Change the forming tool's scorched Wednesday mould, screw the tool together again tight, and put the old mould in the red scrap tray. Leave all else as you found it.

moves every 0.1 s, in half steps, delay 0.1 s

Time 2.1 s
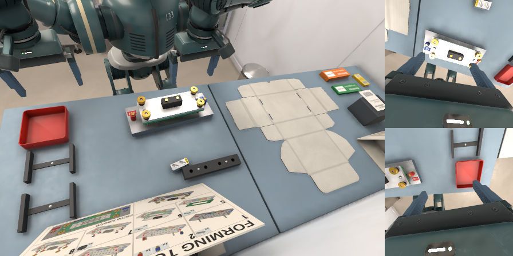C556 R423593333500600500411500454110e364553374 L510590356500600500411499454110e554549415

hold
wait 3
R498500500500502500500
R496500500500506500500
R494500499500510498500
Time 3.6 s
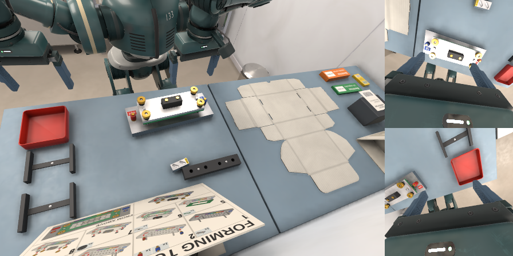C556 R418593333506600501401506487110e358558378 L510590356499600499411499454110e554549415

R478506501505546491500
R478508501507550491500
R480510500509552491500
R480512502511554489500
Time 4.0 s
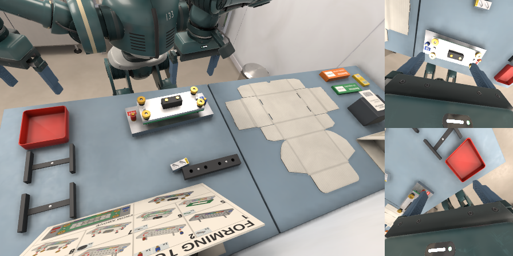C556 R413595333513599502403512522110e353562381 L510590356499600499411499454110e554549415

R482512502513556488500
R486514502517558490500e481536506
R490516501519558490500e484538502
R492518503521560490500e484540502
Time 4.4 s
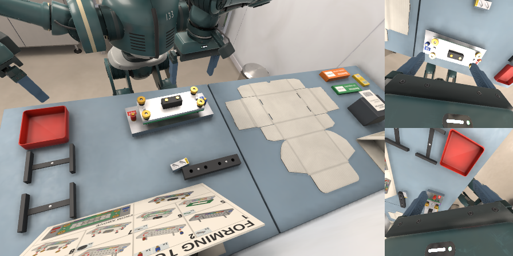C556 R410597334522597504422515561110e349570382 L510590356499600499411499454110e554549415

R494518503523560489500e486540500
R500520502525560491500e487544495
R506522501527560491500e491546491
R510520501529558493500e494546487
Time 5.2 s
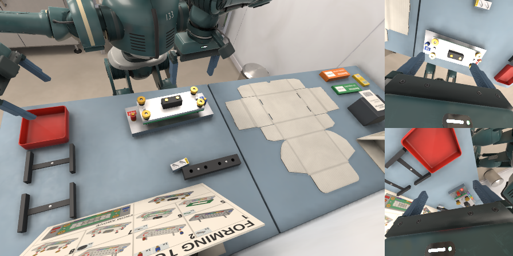C556 R412606334541590514499486599110e345588379 L510590356499600500411499454110e554549415

R532512502537552504500e513532470
R536512502537550506500e516528466
R538510502535550508500e518526468
R541506503535550510500e520520465 Le498498500
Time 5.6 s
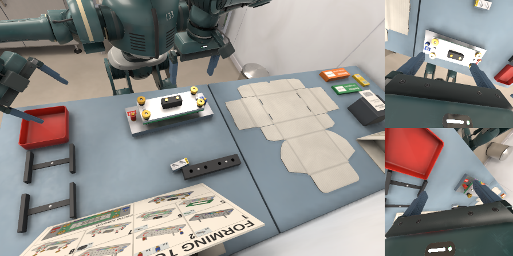C556 R419609334545587520536462585110e348595372 L510590356500600499411499454110e554549415

R541504503534548514500e522514463
R541502503532548516500e524506463 Le498498500
R541502505530546519500e526504463
R541500503529546521500e528498465 Le498500500
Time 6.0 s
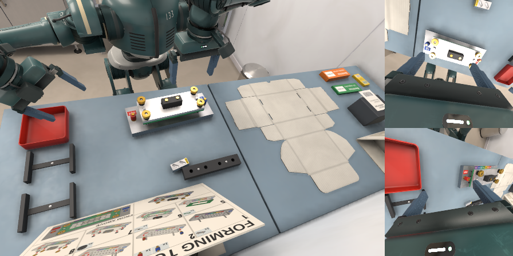C556 R428610335544586525567450555110e353598365 L510590356500600499411499454110e554549415

R541500503527546521500e530492466
R539496504523548524500e527486469 Le502506498
R535496506521548526500e531480470
R533494504517546526500e529480472
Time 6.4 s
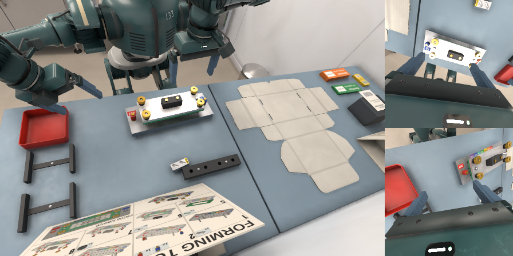C556 R437609336538588527588456519110e359597357 L510590356500600499411499454110e554549415

R531494505513546525500e526478477
R529494505511546525500e526474479
R527494505511546525500e526470481
R523494503507544523500e526470483
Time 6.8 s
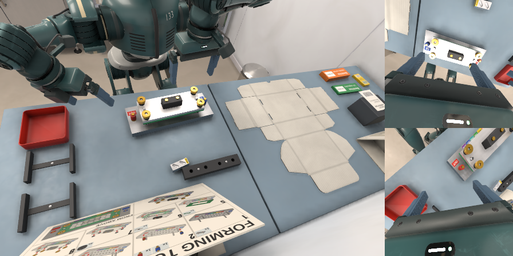C556 R443608337530593524595474483110e365592352 L510590356500600499411499454110e554549415

R521492504505544524500e524472485
R517492504503544522500e523468489
R514492502500542520500e519466494
R512492501498540518500e519470494
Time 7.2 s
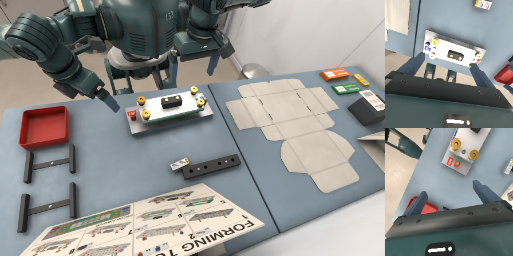C556 R448607338520596518587491451110e371585348 L510590356500600500411499454110e554550415

R510492501498540518500e520468496
R508494499498538516500e518468498
R506492499496536515500e514470500
R506492499493532513500e512472501
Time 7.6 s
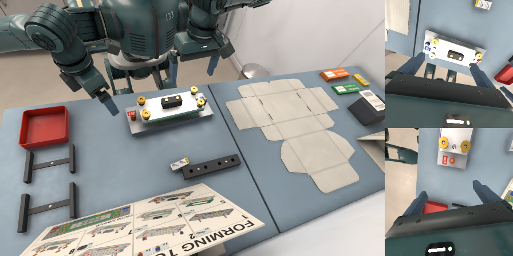C556 R450605338511599511569501428110e375578348 L510590356500600500411499454110e554550415

R504494500493530511500e510476503
R502494498495528509500
R502494498497524508500
R502494498497520506500e508480503
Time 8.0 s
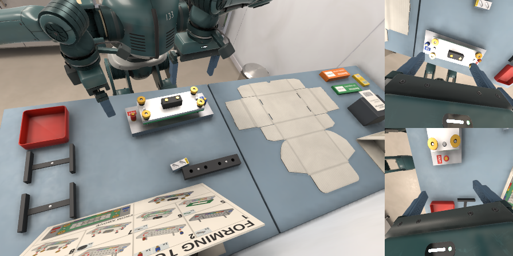C556 R451603338505600504550501414110e377573348 L510590356500600500411499454110e554550415

R500496500495516507500
R500496500496512504500
R500498498498510502500
R500500498498506502500
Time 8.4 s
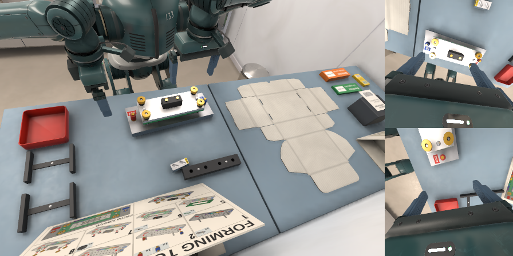C556 R451602338501600501539501408110e379570348 L510590356500600499411499454110e554550415

hold
hold
hold
R508502501500498498500 L503508506500514500500
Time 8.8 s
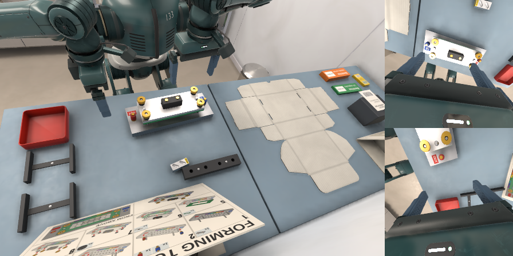C556 R451602337500600500536500407110e379569348 L510590356500600500411499454110e554550415

R521508504500494498494 L506518515502530500494
R539516506500490500500e527488491 L511534527502542500500
R555524510500488500473 L515550539500550500472
R574532512500486500500 L520564552500554500500
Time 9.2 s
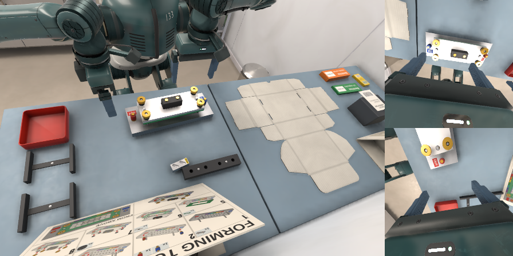C556 R455604338500600500540500408104e382568347 L511594359500600500404500472104e558552416

R582538513500486500461 L523570558500554500461e558532528
R576534511500486500500 L520568554500554500500e549532527
R564528511500486498467 L517556544500554500467e541532521
R545520507500488498500 L512540531502546500500
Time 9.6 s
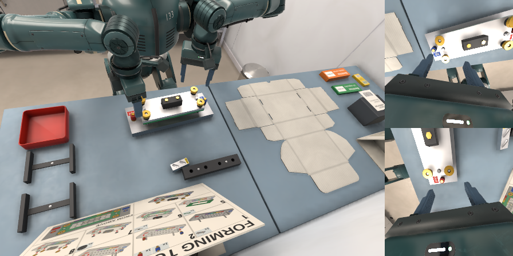C556 R471611341500600500549500413068e396566342 L516608371500600499401500512068e570559421

R527512505500492498500 L506522519502534500500
R510506503 L501510510500520500500
L502502502500506500500
hold
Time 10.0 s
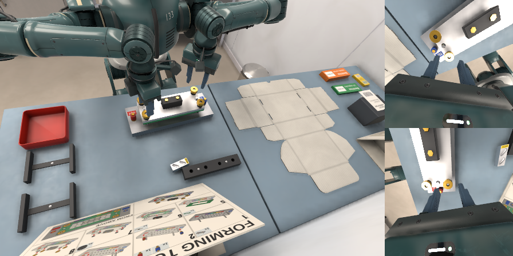C556 R478614342501600500555500416044e402567341 L517614375500600500408500538044e575564423

hold
R500512500500504502500 L498512502500506500500
R498526500498508502497 L498524502500514500497
R496540502500512502500 L498536502502522500500
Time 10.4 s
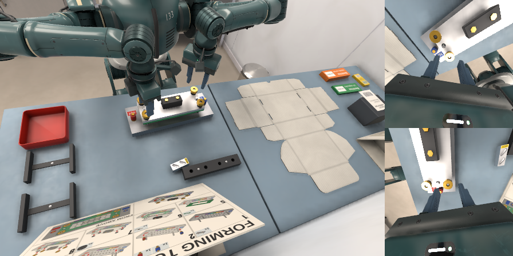C556 R478615342500600500554500416044e402567341 L517615375500600500408500540044e575564423

R496544502500514500500 L498540502500526500496
R498538500500514500500 L498534502500522500500
R498522500500510500500 L500522500500516500500
R500512500500506500500 L500512500500510500500
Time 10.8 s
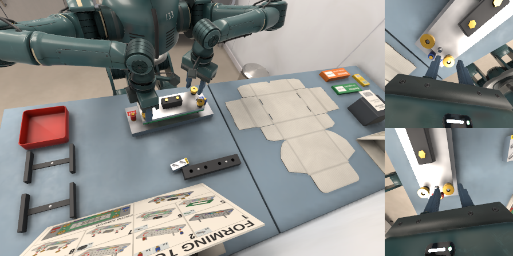C556 R478624342500600500546500411041e402570340 L517623376500600500416500554040e576569421

R500504500
hold
R500498500500500500474 L500498500500500502475
R500500500
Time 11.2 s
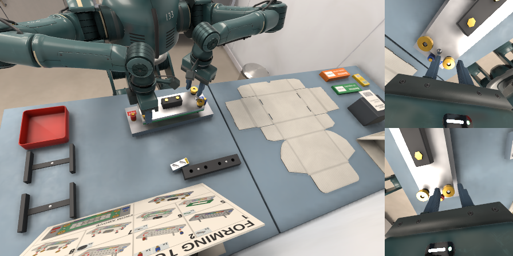C556 R477625342500600500543500410041e402570340 L517625376500600500419500558040e576570421

R500500500 L500500500500500500500
hold
hold
hold
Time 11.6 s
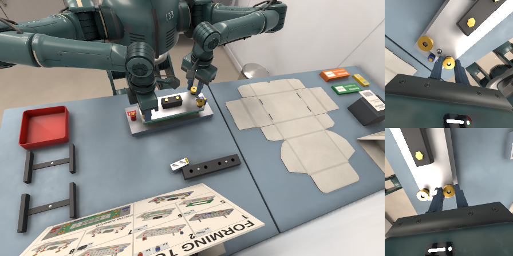C556 R477625343500600500543500410027e402570340 L517624376500600500419500558027e577570421

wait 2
R500500498500496500500 L500500500500494500500
R500500498500484500500 L500500500500484500500e496490502
R500500498500452500500 L500500500500454500500
R500500498498420498500 L500500500500420498500
R500500498498398498500 L500500500500396498500e491474507
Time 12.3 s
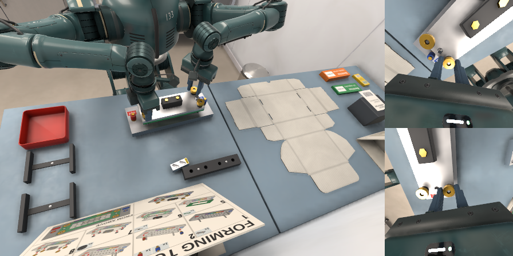C556 R477625343500600500557500418027e402571339 L517624376499600500410499544027e576568422

R500500498498384498500 L500500500500386498500
R500500498498380496500e498514496 L500500500500382498500e487468510
R500500498498382496500 L500500500500382498500
R500500498497382494500 L500500500500382498500e485466510
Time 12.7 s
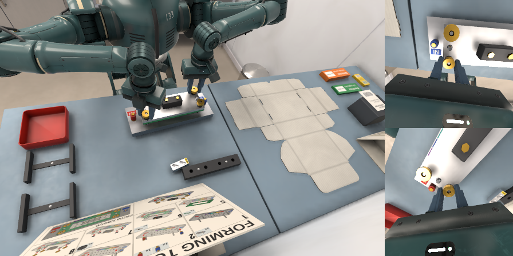C556 R477625343499600500599501486027e402574338 L517624376499600500406499465027e574563424

R500500498497380494500 L500500500500380498500
R500500498497380494500 L500500500500380498500e481466510
R500500498500380496500 L500500500500380500500
R500500498500380496500 L500500500500380500500e477464511
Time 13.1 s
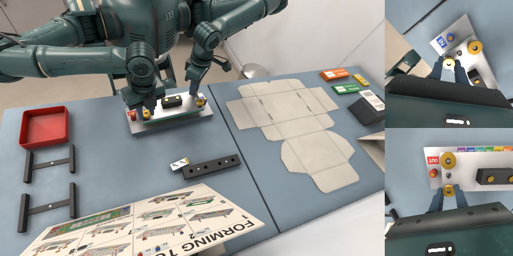C556 R478625343499600500574501567027e402578337 L517624376499600499468499405027e571556426

R500500498500380496500 L500500500500380498500
R500500498500380496500e498512498 L500500500500378498500e471462511
R500500498500380498500 L500500500500380500500
R500500498500380498500 L502500500500380500500e465462512
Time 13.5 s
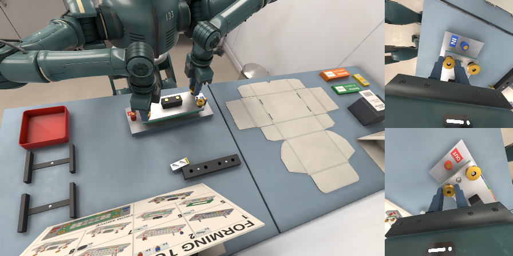C556 R478625343500600500495500600027e403582336 L517624376500600499553500415027e566549428

R498500498498380498500 L502500500500380500500
R498500498498380496500 L502500500500380498500
R498500498498380498500e500510498 L502500500500382498500
R498500498498382498500 L502500500500382498500e479482506
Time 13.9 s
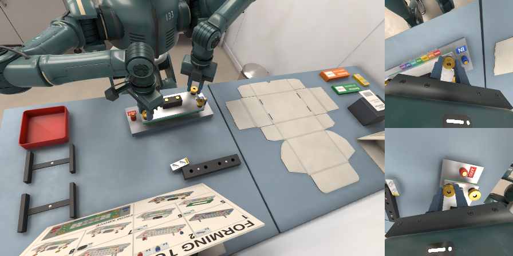C556 R478625343500600501419499558027e404585335 L517624376500600500599500489027e559541431

R498500498498382496500 L502500500500380498500e494496501
R498500498498378496500 L502500500500380498500e498500500
R498500498498378496500 L502500500500380498500e498498500
R498500498498380496500e496496500 L502500500500380498500e498498500
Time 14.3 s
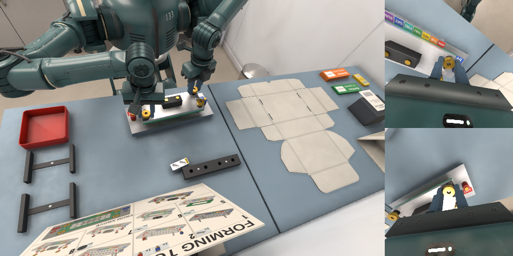C556 R478625343499600501403499474027e404587335 L517624376500600500572500569027e556538432

R498500498498384496500e492488503 L502500500500382498500e500500498
R498500498500396498500 L502500500500396498500e506506497
R498500498500412498500 L502500500500414498500e500502498
R498500498500450498500 L502500500502450498500
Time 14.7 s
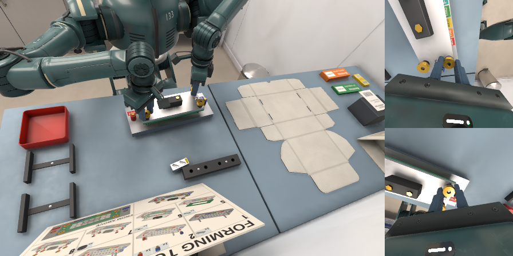C556 R478625343499600500456500410027e404587335 L517624376499600500495500600027e556539432

hold
R498500498500498500500
hold
R498500498500502500510 L502500500500502500510
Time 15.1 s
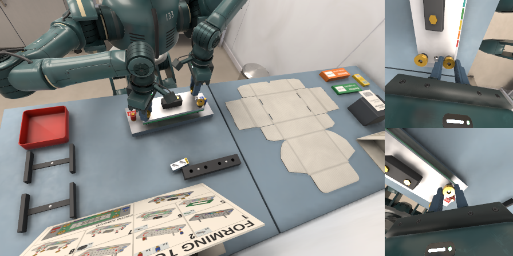C556 R478625343500600500477500403027e404587334 L517624376500600500473500596027e555538432

R498500498500506500509 L502500500500506500509
R498500498500516500500 L502500500502516500500
R500500500500546500500 L500500500502548498500
R500500502502578502500 L498500500500580500500
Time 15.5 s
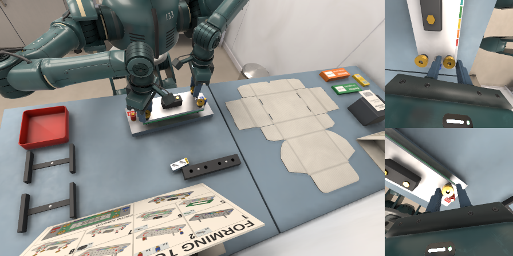C556 R477625342500600500468499405036e404587335 L517624376500600500482500598036e556539432

R500500502502602502500 L500502500500604500500
R502500500502614502500e494486503 L500500500500614500500
R500500500502620502500 L500500500500618500500
R500500500502620502500 L500500500502618500500
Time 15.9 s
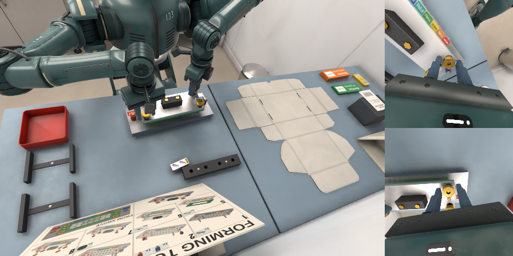C556 R477625342500600500411500454036e404585335 L517624376500600500556500583036e563545429

R500500500500620502500e496484504 L500500500502620500500e525534489
R500500500500620502500 L498500500500620502500
R500498500502620502500 L498500500500620502500
R502500500502620500500 L500502500500620500500e519532488
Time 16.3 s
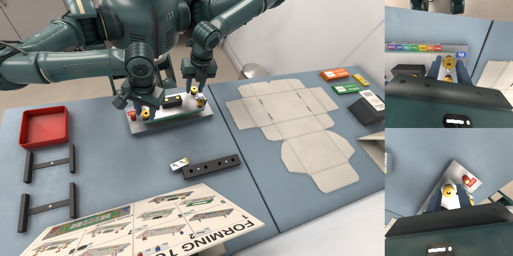C556 R477625343500600500409499541036e403582336 L517624376500600500600500508036e569553427

R500500500500618502500 L500500500500618500500
R500500502500618502500e496482504 L500500500500620500500
R502500502502618502500 L500500500502618500500
R500500500502620500500 L500500500502618500500e511526491
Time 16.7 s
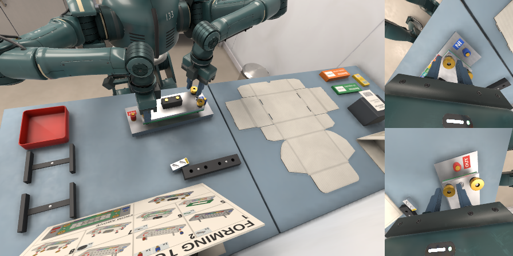C556 R478625343500600500473500596036e402579336 L517624376500600499569499428036e573560424

R500500500502620502500 L500500500500620502500
R500498500502620502500e499476508 L500500500500620502500
R502500500502620502500 L500500500500620500500
R500500500500618502500 L498500500500618500500e505522491
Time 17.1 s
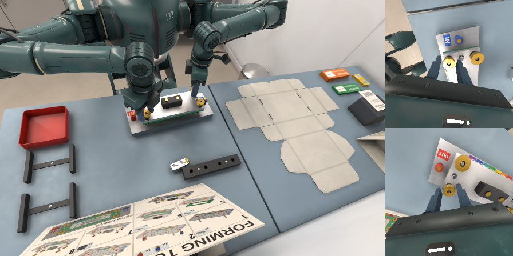C556 R478625342500600500559500581036e402575338 L517624376500600500487500401036e576567422

R500500500502618502500 L498500500500618500500
R500500500502620502500 L500500500500620500500
R500500500502620502500 L500502500502620500500e503524490
R500500500502620502500 L500500500502620500500
